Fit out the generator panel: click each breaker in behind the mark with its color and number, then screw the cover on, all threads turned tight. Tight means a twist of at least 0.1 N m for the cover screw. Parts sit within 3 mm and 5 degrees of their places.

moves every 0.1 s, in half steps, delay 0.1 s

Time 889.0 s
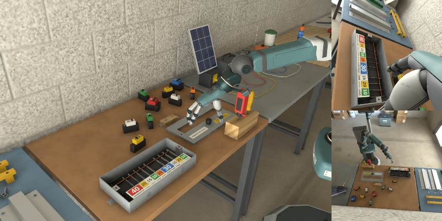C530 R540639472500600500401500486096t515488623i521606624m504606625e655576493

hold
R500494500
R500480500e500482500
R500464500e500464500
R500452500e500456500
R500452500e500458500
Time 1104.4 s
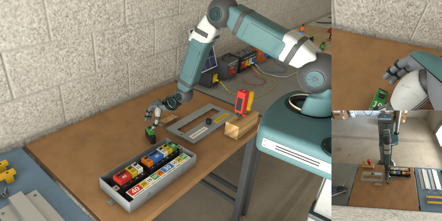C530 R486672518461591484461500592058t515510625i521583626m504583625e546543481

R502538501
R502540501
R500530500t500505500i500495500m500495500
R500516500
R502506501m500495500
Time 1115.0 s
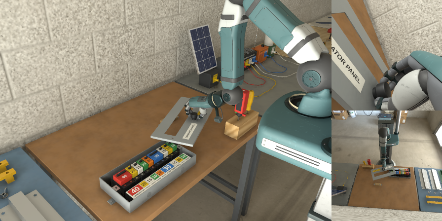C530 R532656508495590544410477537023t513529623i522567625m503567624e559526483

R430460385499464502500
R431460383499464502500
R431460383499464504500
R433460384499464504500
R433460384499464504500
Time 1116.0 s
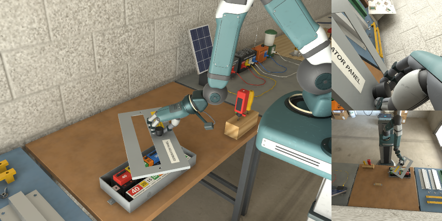C530 R496636448469590532406476476023t513529623i522567625m503567624e555508441

R431458381499472504500t505518494m501494498
R433458382498474501500
R431456381498476501500
R433458384499476504500
R433458384499478504500
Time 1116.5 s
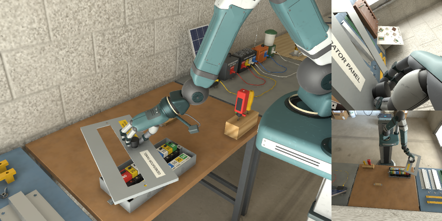C530 R478626418462590523414475455023t514529623i522567625m504567624e559505428

R433458382497480503500
R433458382497482503500
R433458384497482503500
R433456384499484504500
R436466387499484504500
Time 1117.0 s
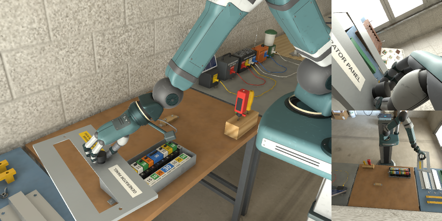C530 R459616388458589515424474440023t514529623i522567625m504567624e557507418

R450506408497488503500
R465550435498492501500
R481572465
R494568486
R503540497
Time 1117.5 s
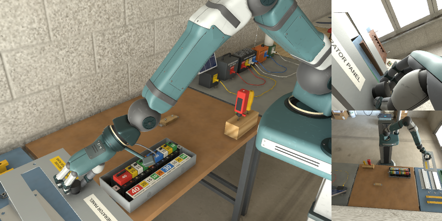C530 R449625371457589512429474435023t514529623i522567625m504567625e548519409

Rt502518495
R502498501
hold
R500496500499500502500
B500500496
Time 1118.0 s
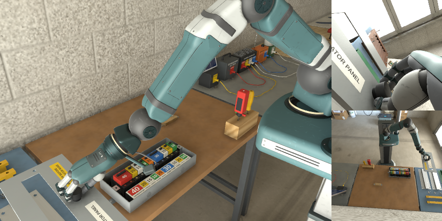C530 R449629371456589511429473435023t513529624i522567625m504567625e545522408

B500500488
B500500478
R501496502 B500500470
B500500462
B500500455
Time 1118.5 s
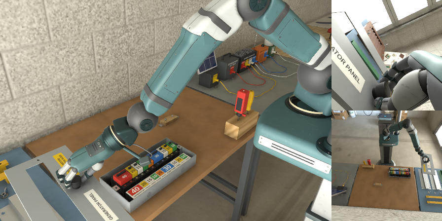C530 R446629383457589514425473440023t513529624i522567625m504567625e545522412

R501496502 B500500448
B500500441
B500500435
B500500430
B500500426
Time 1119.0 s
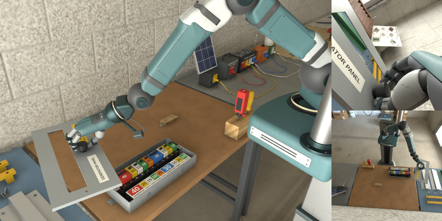C530 R441629422461589524414473458023t513529624i522567625m504567625e544522428

B501500422
R502496501 B501500420
B500500418
R504494501499500502500 B500500417
B500500417
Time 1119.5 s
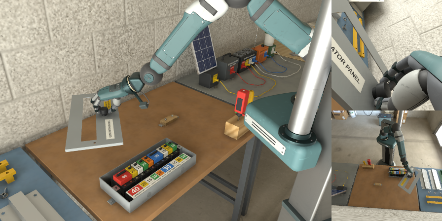C530 R449629475470589534405473485023t513529624i522567625m504567625e549522450

R502496499 B500500418
R501498498499500502500 B500500420
B501500423
B501500427
B500500432
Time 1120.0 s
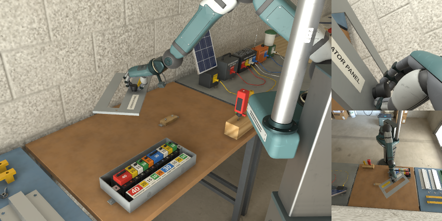C530 R472629524481589542405473514023t513529624i522567625m504567625e560522470

B500500437
R501494496 B500500443
Rt504518494i498486496m501493497 B500500449
R501496498 B500500457
R499496498 B501500465
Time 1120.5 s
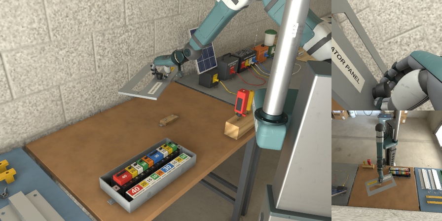C530 R495628551489589545410473533023t513529624i522567625m504567625e573522483

R499496498 B501500473
R499496498 B500500482
B500500491
R497494495 B498500497
B493500498
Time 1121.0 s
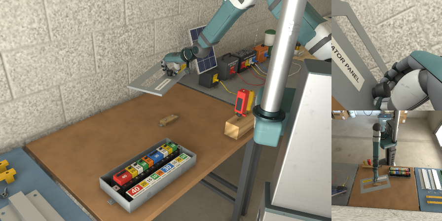C530 R507629562493589545413473541023t514528624i521567625m505566624e578522487

B486500496
B479501494
B471501492
B464501492
B457500491
